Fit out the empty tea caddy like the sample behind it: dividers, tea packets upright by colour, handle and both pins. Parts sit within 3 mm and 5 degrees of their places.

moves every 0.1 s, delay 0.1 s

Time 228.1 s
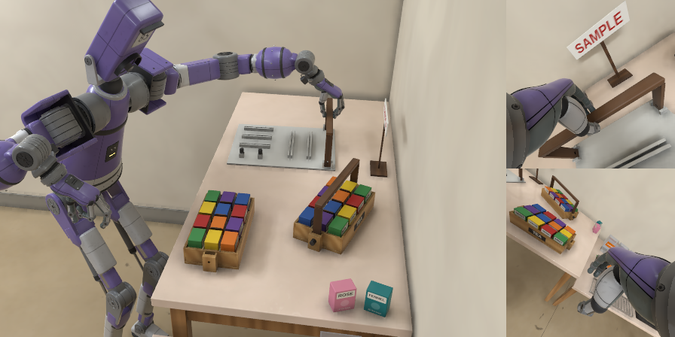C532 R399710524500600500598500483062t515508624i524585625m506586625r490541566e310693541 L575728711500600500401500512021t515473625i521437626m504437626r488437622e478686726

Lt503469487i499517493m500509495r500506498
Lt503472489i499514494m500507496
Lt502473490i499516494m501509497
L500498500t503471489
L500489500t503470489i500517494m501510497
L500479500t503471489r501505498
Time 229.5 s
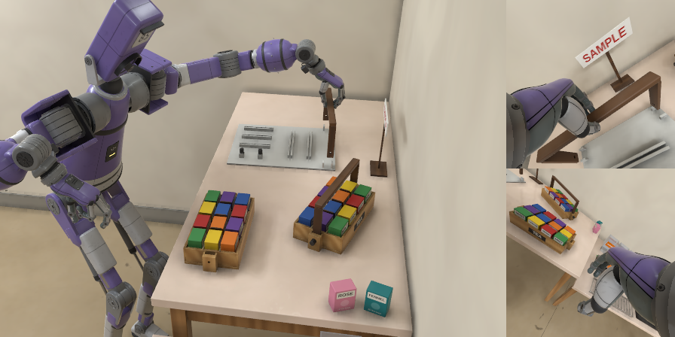C532 R400710524500600500598500483062t515508624i524585625m506586625r490541566e310693541 L575718710500600500401500512019t516472625i520438626m504439625r487439621e479684725

L481495474t499480494i500512496
L473493464500501500500t500479494m501506498r501503499
L469492458t500480494
L468492454
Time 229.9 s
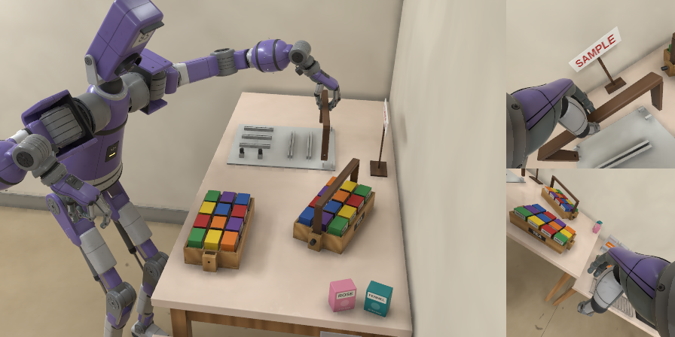C532 R400710524500600500598500483062t515508624i524585625m506586625r490541566e310693541 L568716701500600500401500512019t515472625i521439626m504439626r487439622e475684729

L468492455499501501500
L467492455499502501500
L467491454
L467491453
